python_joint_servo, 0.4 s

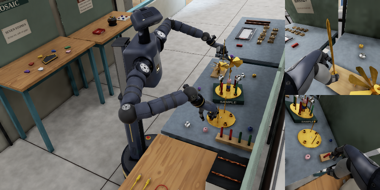R joints 45 85 -42 121 86 -58 5, 461 -330 185, 0 0 -100, 87 50 0, 32, tips 15 23 125, 24 70 125, 6 70 125, -10 41 66, -21 39 60. L joints 54 90 -76 90 91 -21 43, 524 541 90, 29 -43 -86, -83 -56 0, 24, tips 15 -20 125, 15 -74 125, 6 -44 74, -10 -40 66, -21 -39 60. Torso joints 724. Base. Camera 503 -1385 1103, -28 76 -58, 96 27 -11
right.servo_j([0.788, 1.478, -0.727, 2.107, 1.493, -1.015, 0.088])
right.gripper.move(0.032)
right.move_thumb(0.015, 0.023, 0.125)
right.move_index(0.024, 0.070, 0.125)
right.move_middle(0.006, 0.070, 0.125)
right.move_ring(-0.010, 0.041, 0.066)
right.move_little(-0.021, 0.039, 0.060)
left.servo_j([0.946, 1.577, -1.334, 1.573, 1.596, -0.366, 0.756])
left.gripper.move(0.024)
left.move_thumb(0.015, -0.020, 0.125)
left.move_index(0.015, -0.074, 0.125)
left.move_middle(0.006, -0.044, 0.074)
left.move_ring(-0.010, -0.040, 0.066)
left.move_little(-0.021, -0.039, 0.060)
torso.move(0.724)
base.move(0.000, 0.000, 0.000)

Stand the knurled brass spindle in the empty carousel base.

right.move_thumb(0.015, 0.024, 0.125)
right.move_index(0.024, 0.070, 0.126)
right.move_middle(0.006, 0.071, 0.125)
left.servo_j([0.935, 1.570, -1.341, 1.569, 1.579, -0.347, 0.772])
left.gripper.move(0.023)
left.move_thumb(0.015, -0.020, 0.124)
left.move_ring(-0.010, -0.041, 0.066)
